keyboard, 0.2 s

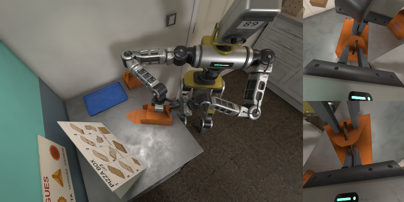R 19 750 426, -1 100 0, -9 0 -100, 4. L 94 735 418, -79 62 7, 9 0 100, 26. Base. Camera 1696, -3 83 56, 100 4 0

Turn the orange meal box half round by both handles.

R> z2 L> d13 s2
